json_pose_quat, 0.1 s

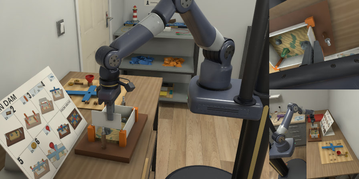R 437 429 983, -1 0 -100, 3 100 0, 3. Base. Camera 161 1254 1492, 20 -89 -42, -97 -22 1
{"arm": {"position": [0.437, 0.429, 0.983], "rotation": [0.004, -0.013, -1.000, 0.001], "gripper": 0.003}, "base": [0.000, 0.000, 0.000]}

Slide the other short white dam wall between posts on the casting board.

{"arm": {"position": [0.437, 0.429, 0.979], "rotation": [0.003, -0.013, -1.000, 0.000], "gripper": 0.000}}
